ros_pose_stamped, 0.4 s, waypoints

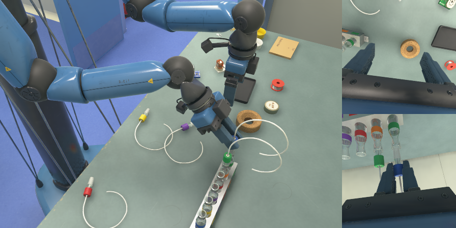R 603 -34 160, 71 -4 -71, 5 100 0, 19. L 553 124 182, 0 0 -100, 0 100 0, 94. Camera 658 -525 767, -29 62 -73, 91 41 -1
right_pose: {position: {x: 0.6026, y: -0.0344, z: 0.1604}, orientation: {x: 0.024, y: 0.924, z: -0.012, w: 0.382}}
right_gripper: {position: 0.0187}
left_pose: {position: {x: 0.5528, y: 0.1237, z: 0.1815}, orientation: {x: 0.000, y: -1.000, z: 0.000, w: 0.000}}
left_gripper: {position: 0.0940}

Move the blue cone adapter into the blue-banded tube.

right_pose: {position: {x: 0.5806, y: -0.0600, z: 0.2907}, orientation: {x: 0.024, y: 0.924, z: -0.012, w: 0.382}}
right_gripper: {position: 0.0000}
left_pose: {position: {x: 0.5529, y: 0.1236, z: 0.1813}, orientation: {x: 0.000, y: -1.000, z: 0.000, w: 0.000}}
